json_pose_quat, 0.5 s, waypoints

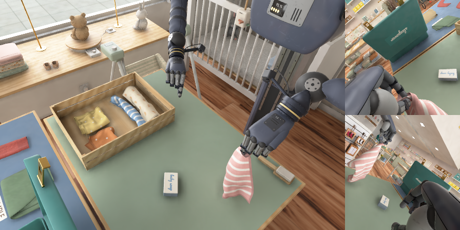R 381 -176 993, 34 40 -85, 55 65 53, 18, tips 15 24 124, 15 70 126, 6 44 74, -10 41 66, -21 39 60. L 452 182 1071, 10 -7 -99, -99 6 -11, 0, tips 16 -40 123, 16 -56 124, 7 -45 64, -10 -43 57, -22 -42 52. Base. Camera 870 332 1604, -46 -51 -72, -77 64 3
{"right": {"position": [0.381, -0.176, 0.993], "rotation": [0.095, 0.331, 0.903, 0.258], "gripper": 0.018, "thumb": [0.015, 0.024, 0.124], "index": [0.015, 0.070, 0.126], "middle": [0.006, 0.044, 0.074], "ring": [-0.010, 0.041, 0.066], "little": [-0.021, 0.039, 0.060]}, "left": {"position": [0.452, 0.182, 1.071], "rotation": [0.015, -0.683, 0.728, -0.061], "gripper": 0.000, "thumb": [0.016, -0.040, 0.123], "index": [0.016, -0.056, 0.124], "middle": [0.007, -0.045, 0.064], "ring": [-0.010, -0.043, 0.057], "little": [-0.022, -0.042, 0.052]}, "base": [0.000, 0.000, 0.000]}

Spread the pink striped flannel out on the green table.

{"right": {"thumb": [0.015, 0.024, 0.125]}, "left": {"position": [0.467, 0.133, 1.132], "rotation": [0.044, -0.650, 0.756, -0.061], "thumb": [0.016, -0.044, 0.122], "index": [0.017, -0.053, 0.123], "little": [-0.021, -0.042, 0.051]}}
